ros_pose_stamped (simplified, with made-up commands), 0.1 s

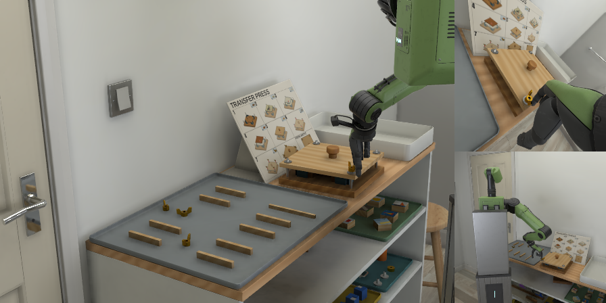R 109 -375 106, -2 8 -100, -19 -98 -8, 43, tips 15 8 125, 14 88 125, 6 44 74, -10 41 66. Base. Camera 631 1409 766, -8 -95 -31, -100 9 -2
pose: {position: {x: 0.1085, y: -0.3753, z: 0.1056}, orientation: {x: -0.994, y: 0.097, z: 0.014, w: 0.041}}
gripper: {position: 0.0433}
thumb: {thumb_x: 0.0149, thumb_y: 0.0077, thumb_z: 0.1247}
index: {index_x: 0.0144, index_y: 0.0883, index_z: 0.1254}
middle: {middle_x: 0.0064, middle_y: 0.0436, middle_z: 0.0742}
ring: {ring_x: -0.0098, ring_y: 0.0405, ring_z: 0.0658}
base: {forward: 0.0000, left: 0.0000, turn_left: 0.000}

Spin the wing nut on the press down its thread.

pose: {position: {x: 0.1242, y: -0.3752, z: 0.1054}, orientation: {x: -0.995, y: 0.092, z: -0.001, w: 0.045}}
gripper: {position: 0.0408}
thumb: {thumb_x: 0.0148, thumb_y: 0.0084, thumb_z: 0.1247}
index: {index_x: 0.0154, index_y: 0.0823, index_z: 0.1255}
middle: {middle_x: 0.0065, middle_y: 0.0431, middle_z: 0.0736}
ring: {ring_x: -0.0098, ring_y: 0.0403, ring_z: 0.0654}
